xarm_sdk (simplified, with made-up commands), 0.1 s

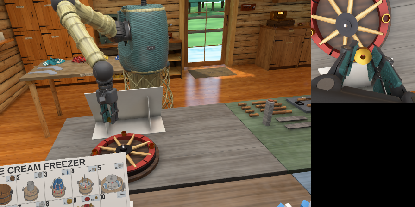R 826 -352 199, -1 0 -100, -55 -83 1, 31. Base. Camera 1771 -343 696, -88 20 -43, 24 97 -5
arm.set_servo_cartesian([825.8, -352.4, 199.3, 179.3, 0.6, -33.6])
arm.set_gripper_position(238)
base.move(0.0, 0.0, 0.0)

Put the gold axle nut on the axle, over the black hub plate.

arm.set_servo_cartesian([867.6, -328.3, 155.9, 180.3, 0.0, -24.6])
arm.set_gripper_position(194)
